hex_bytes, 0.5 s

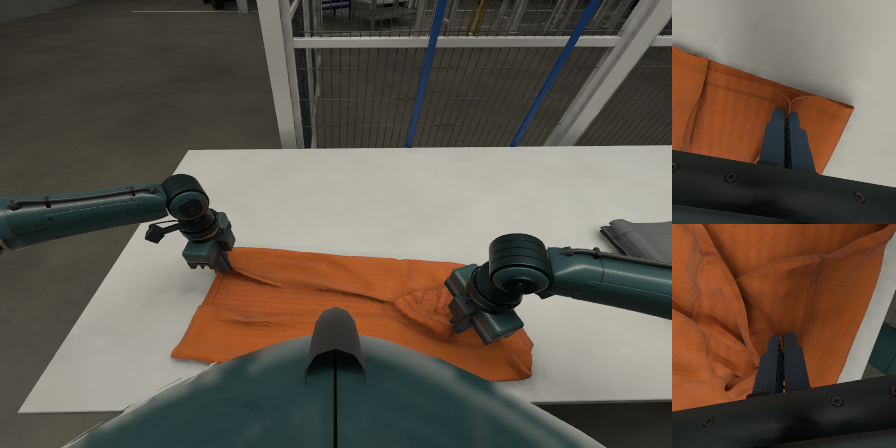R 230 488 186, -1 100 1, 31 1 -95, 4. L -253 501 323, -1 100 0, 3 0 100, 3. Base. Head 0 48. Camera 1336, 0 74 67, 100 0 0

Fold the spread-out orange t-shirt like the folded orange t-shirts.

86D6B8672800800800FFF7E78A3756800800800FDB800800800800800
